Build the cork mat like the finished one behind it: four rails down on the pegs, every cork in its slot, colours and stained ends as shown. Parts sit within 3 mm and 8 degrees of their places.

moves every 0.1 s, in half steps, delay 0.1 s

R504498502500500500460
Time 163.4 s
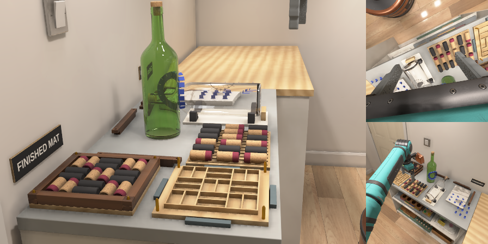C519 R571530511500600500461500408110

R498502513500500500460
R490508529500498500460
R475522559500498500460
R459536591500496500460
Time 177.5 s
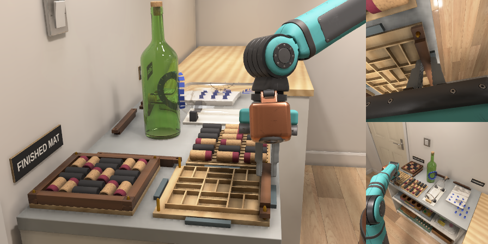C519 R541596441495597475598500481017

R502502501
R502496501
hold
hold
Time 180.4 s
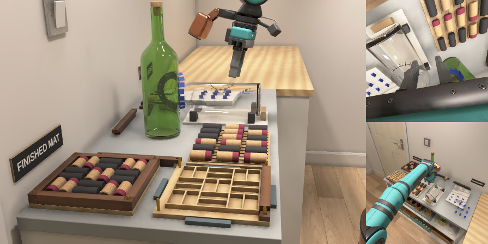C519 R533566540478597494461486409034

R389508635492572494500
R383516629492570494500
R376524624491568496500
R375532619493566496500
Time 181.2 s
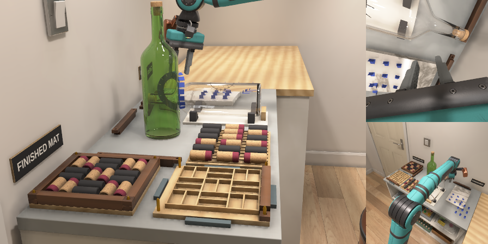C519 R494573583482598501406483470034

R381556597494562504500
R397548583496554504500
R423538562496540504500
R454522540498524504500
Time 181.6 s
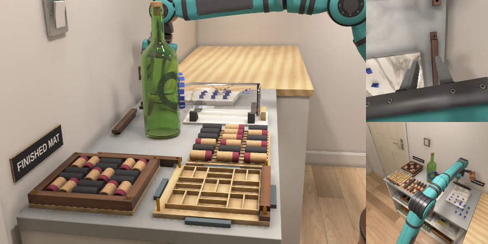C519 R473583600481598503402481508034

R480508519499512502500
hold
hold
hold
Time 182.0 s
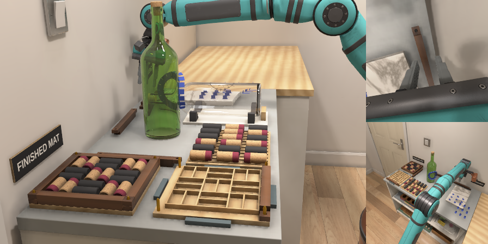C519 R467586605481598504404480519034

hold
R502514501
R504532502
R504554502
R505564503
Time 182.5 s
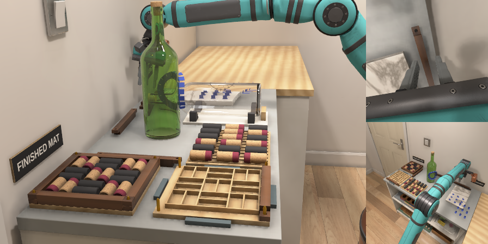C519 R467588605481598504404480519034

R504558502
R504544502
R502522501
hold
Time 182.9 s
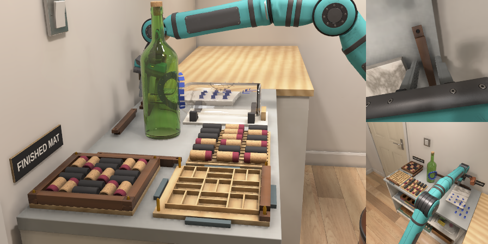C519 R467598606480598504404480519034

hold
hold
R503496499500500500466
hold
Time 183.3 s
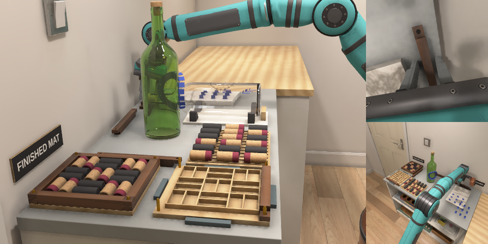C519 R467600606480598504404480519034

hold
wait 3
R502498501
R502488501
R502476501
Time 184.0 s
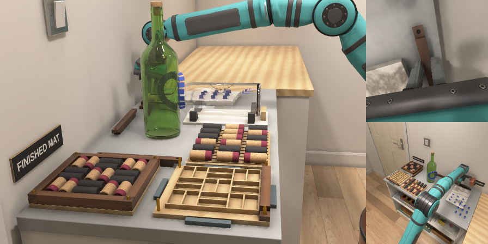C519 R467600605481598504404480519018

R503454499
R506434496500498500500
R520416483500494500500
R537406465498486499500
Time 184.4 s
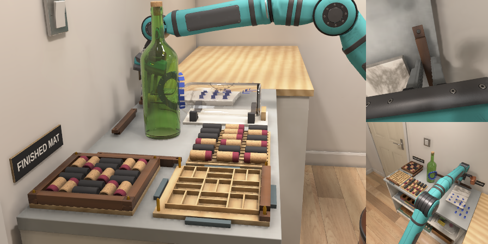C519 R467596605481598504404480519018

R565402441498476499500
R586402420498468499500
R602406406499462497500
R611412397499458497500
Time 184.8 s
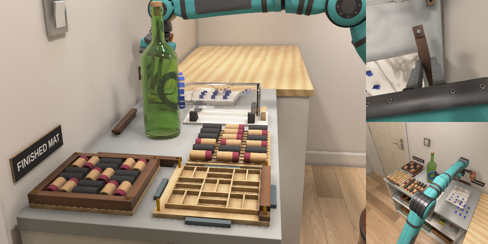C519 R476578597481598501402481507018

R617426395500456496500
R620438392500456496500
R624452389500454496500
R626466388502452496500
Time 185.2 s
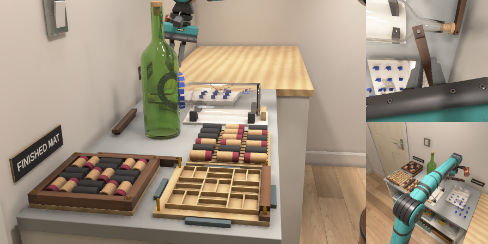C519 R495565579483598497403483482018

R630484386502450496500
R631494384504450497500
R629504383504448497500
R625512381505446498500
